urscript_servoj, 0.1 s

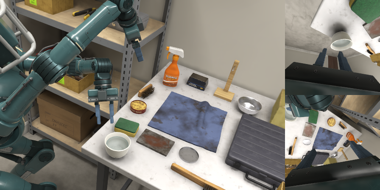R joints 144 6 -123 30 -40 98 -154, 547 -123 1177, 40 20 -89, 0 98 22, 110. L joints 90 -13 -57 68 84 -83 -29, 424 -237 929, -1 -62 -78, 95 -25 19, 38. Torso joints 159. Camera 238 -1002 1633, 31 75 -58, 95 -29 14
servoj([2.5159, 0.1094, -2.1485, 0.5272, -0.6942, 1.7155, -2.6794]) # right
rq_move(0) # right
servoj([1.5677, -0.2287, -0.9894, 1.1860, 1.4717, -1.4478, -0.5135]) # left
rq_move(167) # left
set_torso([0.159])

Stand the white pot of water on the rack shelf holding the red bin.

servoj([1.5428, -0.2570, -1.0144, 1.1700, 1.4463, -1.4164, -0.5144]) # left
